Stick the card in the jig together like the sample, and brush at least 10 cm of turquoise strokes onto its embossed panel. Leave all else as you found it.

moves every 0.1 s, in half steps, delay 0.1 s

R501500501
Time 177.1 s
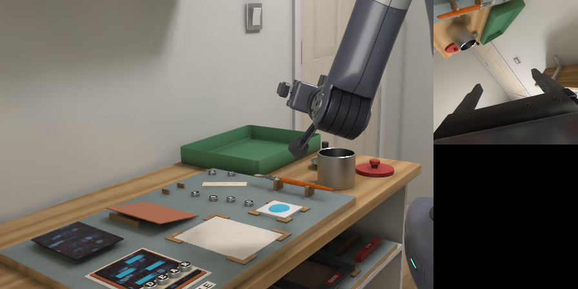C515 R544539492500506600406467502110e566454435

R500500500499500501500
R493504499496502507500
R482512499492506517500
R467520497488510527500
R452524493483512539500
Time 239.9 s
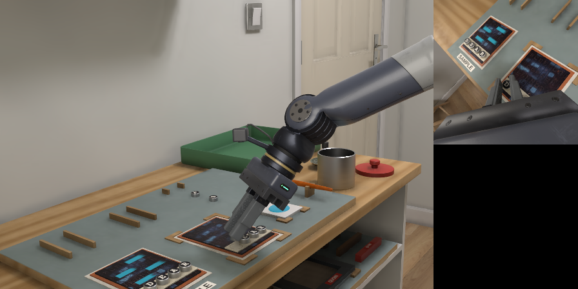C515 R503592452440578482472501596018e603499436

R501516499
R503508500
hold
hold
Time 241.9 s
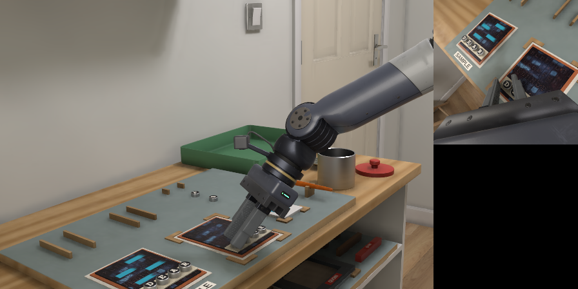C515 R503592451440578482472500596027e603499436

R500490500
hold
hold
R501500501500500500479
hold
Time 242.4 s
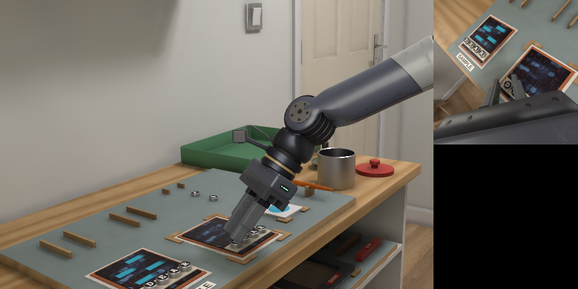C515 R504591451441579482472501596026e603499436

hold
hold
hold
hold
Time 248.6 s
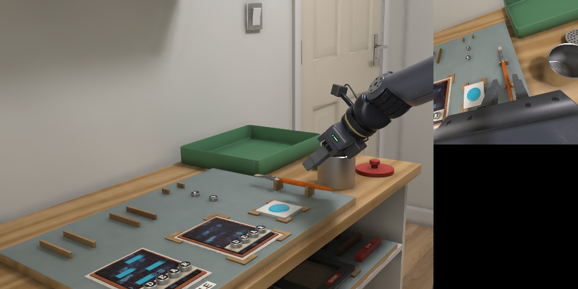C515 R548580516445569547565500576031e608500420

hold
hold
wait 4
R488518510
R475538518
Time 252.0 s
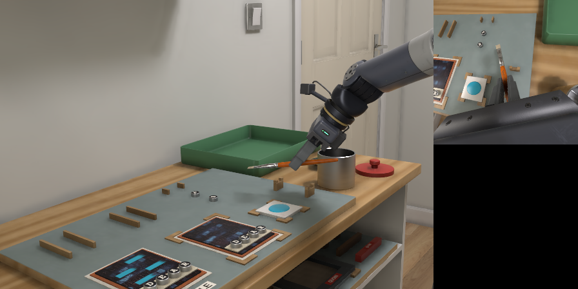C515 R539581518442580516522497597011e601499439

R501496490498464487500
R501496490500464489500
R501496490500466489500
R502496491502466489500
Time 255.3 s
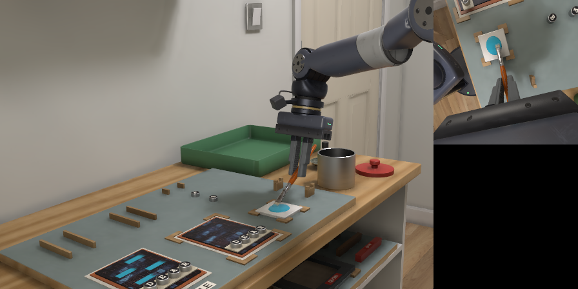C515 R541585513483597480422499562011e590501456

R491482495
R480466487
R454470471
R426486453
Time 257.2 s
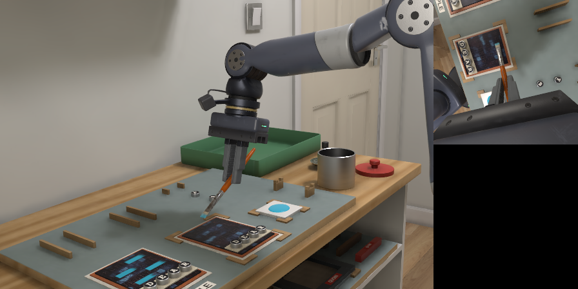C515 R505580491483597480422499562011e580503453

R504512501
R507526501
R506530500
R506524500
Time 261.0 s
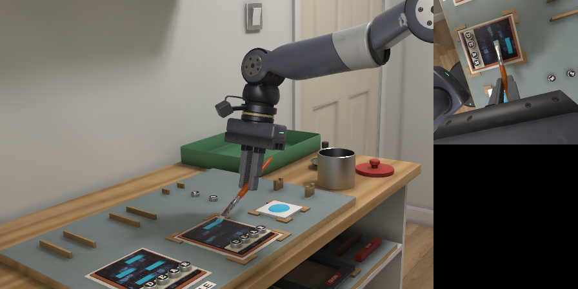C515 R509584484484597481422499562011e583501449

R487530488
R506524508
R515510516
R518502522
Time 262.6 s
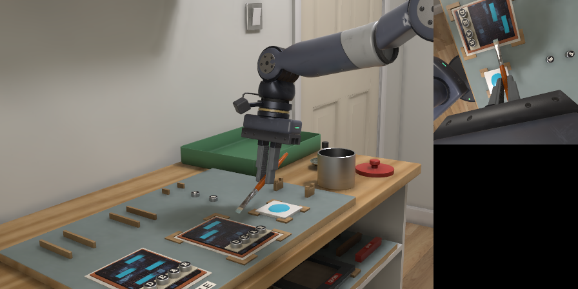C515 R528583501486598484422499562011e589500450

R576498554507500495500
R568504547507500495500
R555514537504500496500
R531524523
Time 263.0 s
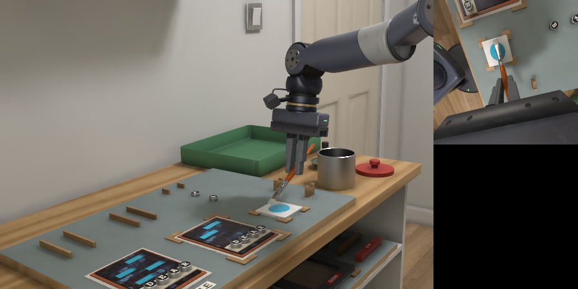C515 R542583510488598487422498562011e592500451

R509526508
R500516500
hold
hold
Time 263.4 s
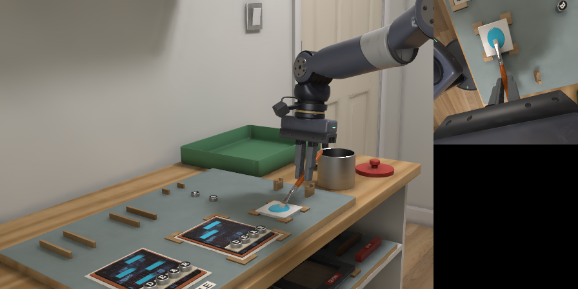C515 R544587512489599487422499562011e592501453

R496484496
R488468486
R466470466
R444486446
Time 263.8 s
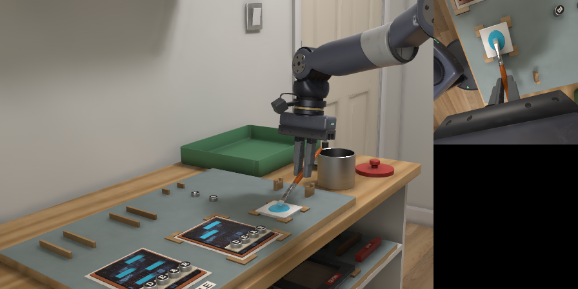C515 R542583510489599488422499562011e592500450

R432498435
R432500435
R431500433
R434502433
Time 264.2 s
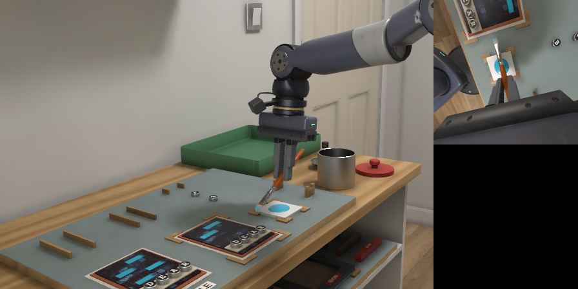C515 R528583497489599488422499562011e590500447

R440510441
R450516451
R472524471
R493526493
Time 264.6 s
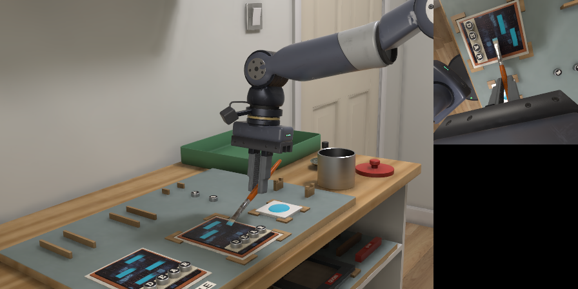C515 R516585485489599488422499562011e587500447

R507518510
R515508516
R519502520
R518500522
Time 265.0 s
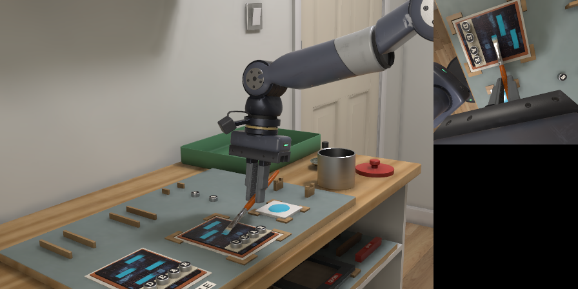C515 R517589487489598487422499562011e587500448

R518502522
R518502522
R518502522
R516498518
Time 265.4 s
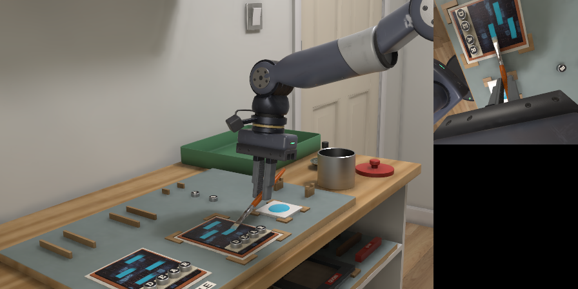C515 R521589491489599487422499562011e587501449

R515482514503500500500
R516468515
R535468530503500497500
R560480547505500494500
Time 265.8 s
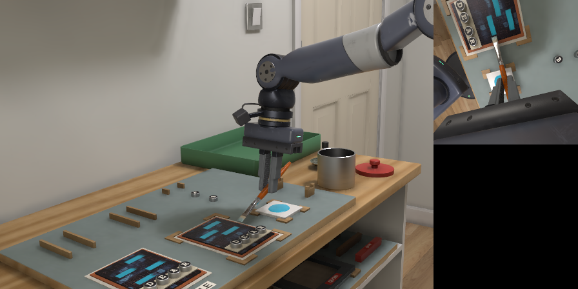C515 R524585495489599489422498562011e590500448

R573490557507500495500
R574494558507500495500
R566504553505500494500
R553514543505500494500
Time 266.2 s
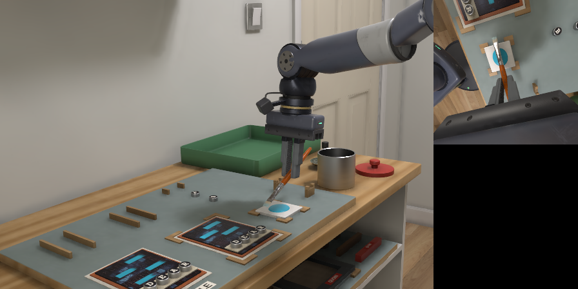C515 R540583507492599493422498562011e593500448

R531522526
R512526508
R501518499
R499506499
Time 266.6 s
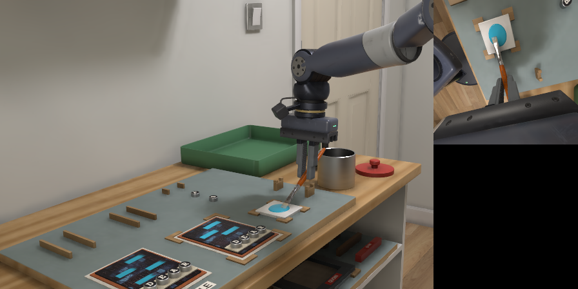C515 R545587512494600494422499562011e593500450

hold
hold
R494480492
R484464479
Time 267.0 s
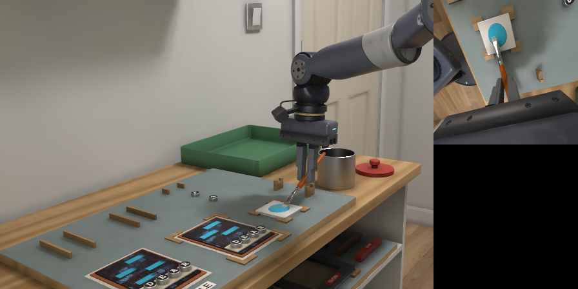C515 R545587511494600494422499562011e593500449

R461470453
R439488430
R429498418
R430500416
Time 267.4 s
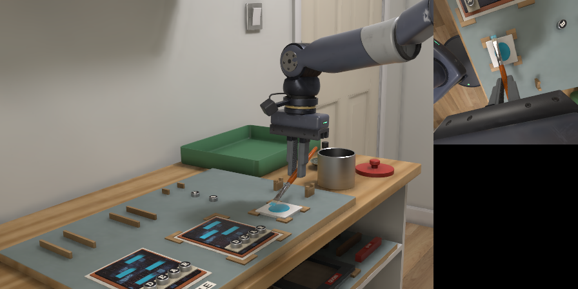C515 R533582498495600495422499562011e594499444

R432502418
R430504419
R433508422
R442512430
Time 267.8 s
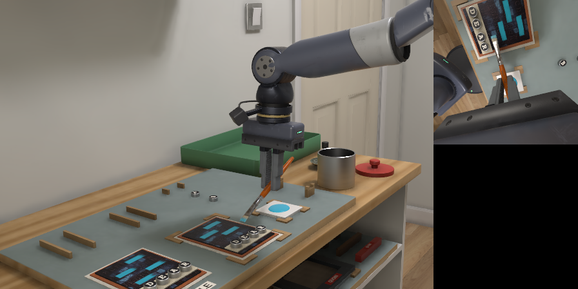C515 R519583480495600495422499562011e591499443

R464522459
R490532488
R505524507
R515508516
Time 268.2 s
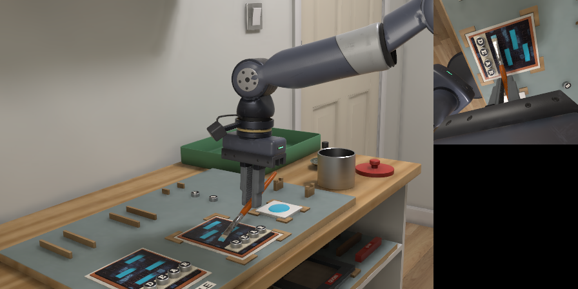C515 R514588475494600495422499562011e588500443

R518502522
R518502522
R518502522
R518500522
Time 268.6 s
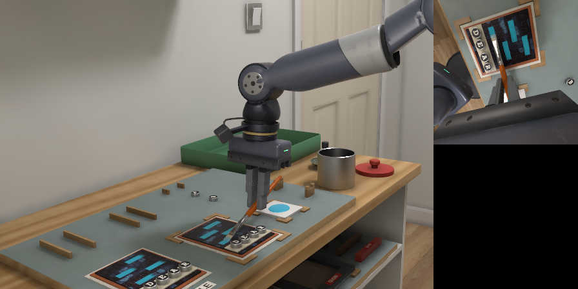C515 R517589479494600494422499562011e589500444

R518500522
R515498519
R512480514501504499500
R507460510501508501500
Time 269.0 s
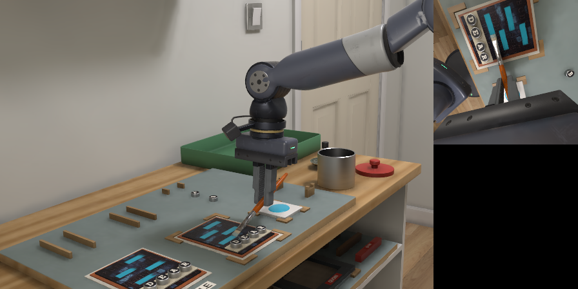C515 R521588483494600495422499563011e590500444

R508454515499518504500
R511460524496530507500
R515474528495536506500
R514484529495536506500
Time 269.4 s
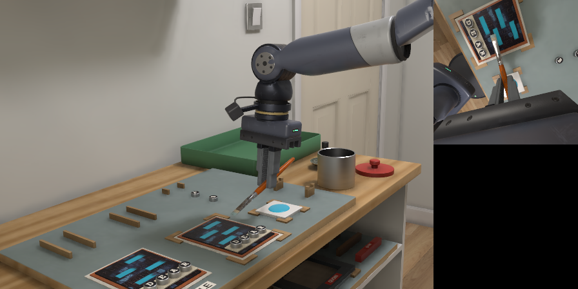C515 R523580487490599495434497575011e594499442

R514492529496534507500
R514496529496534507500
R515498528497534506500
R515498531497536506500
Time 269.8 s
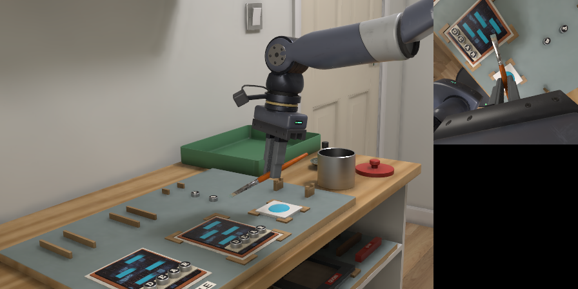C515 R526578494483598495458497591011e596499442

R515500531499536507500
R514502529499534507500
R514504529499534507500
R515504531499536507500
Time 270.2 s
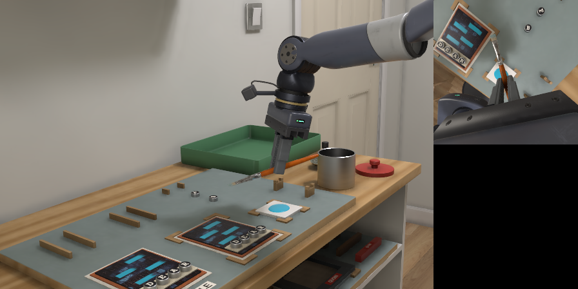C515 R529578500478597498481497598011e597499442

R515506531499536507500
R515508531500534508500
R515510531500534508500
R515510531502536507500
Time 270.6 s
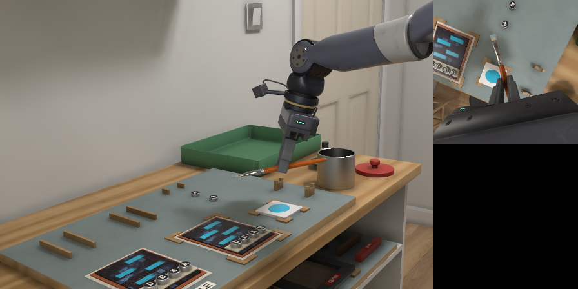C515 R532580507472596505511498599011e598499441

R515512533502536507500
R515514533502534507500
R515516531502534507500
R515516531502534507500
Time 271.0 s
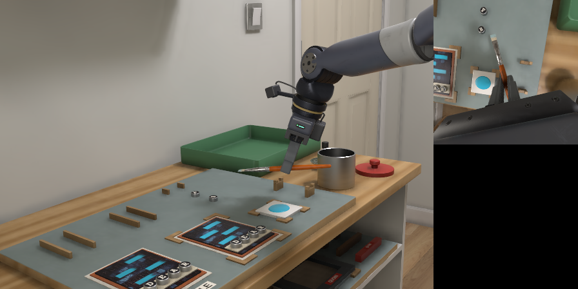C515 R535583514470594513534498594011e598499441

R517514532503536508500
R517516532502536507500
R514512526503530506500
R511510521502522504500
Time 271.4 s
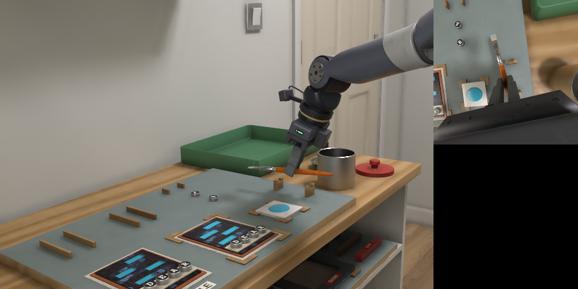C515 R539586520469593522557499582011e598499442

R508506512500512503500
hold
hold
hold
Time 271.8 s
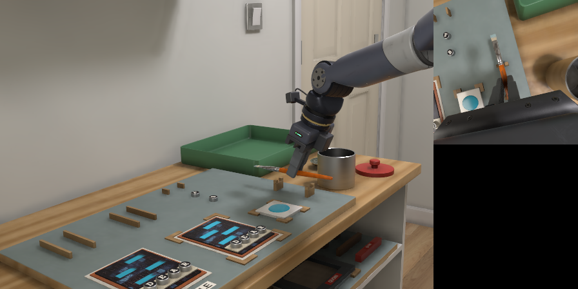C515 R540588522470592525563500577011e598499443

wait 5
R500514500500502500500
R500528500
R499530499
R500520500
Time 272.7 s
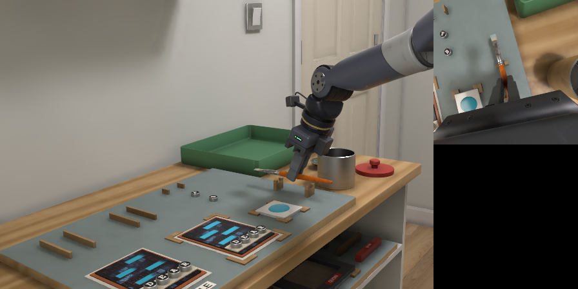C515 R540591523470592525564500577011e597499445

R500510500501500501500
hold
hold
hold
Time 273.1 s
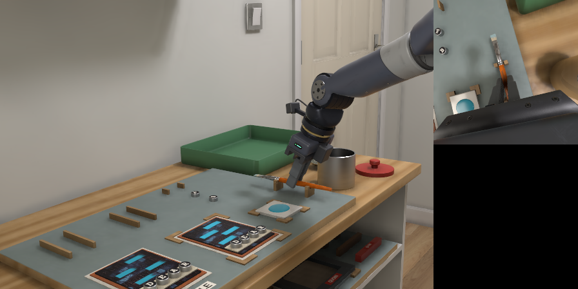C515 R540593522469592526564500577011e597499445

R500500500500500500529
hold
hold
hold
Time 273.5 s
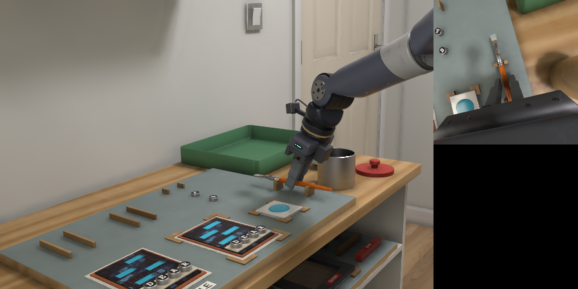C515 R540593522469592526564500577028e596499445

hold
hold
R506488497
R510466493
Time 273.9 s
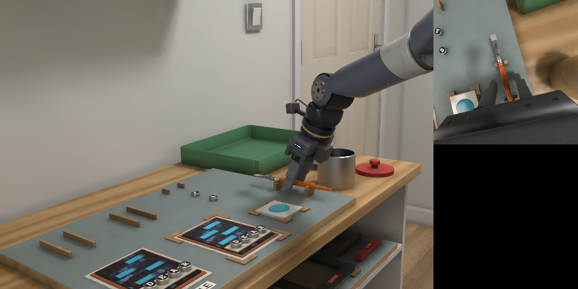C515 R540593522469592526564500577040e597499444

R514440488
R518418487
R519404485
R516398485
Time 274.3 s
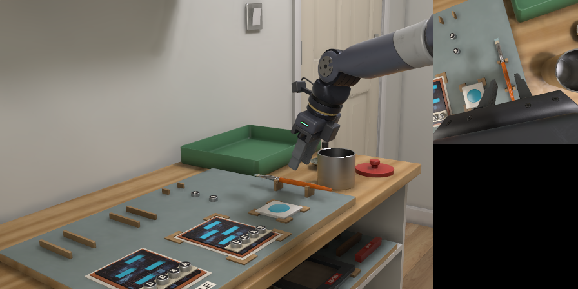C515 R544576519469592526564500577040e603499435

R514408488
R510430493
R507456495
hold
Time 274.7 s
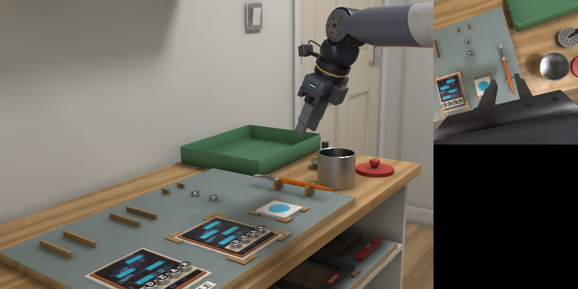C515 R546560517469592526564500577040e606499430

R500496500
hold
hold
hold
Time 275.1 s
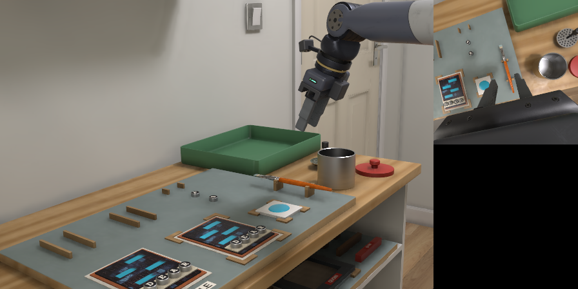C515 R546560517469592526564500577040e606499430

hold
hold
hold
hold
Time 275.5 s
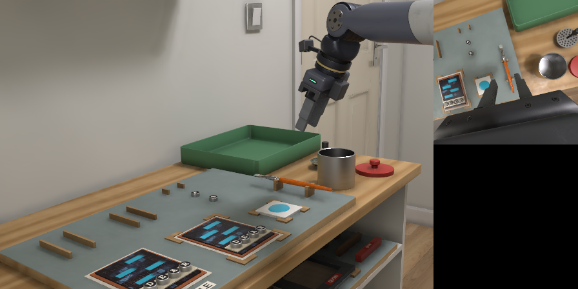C515 R546560517469592526564500577040e606499430

done
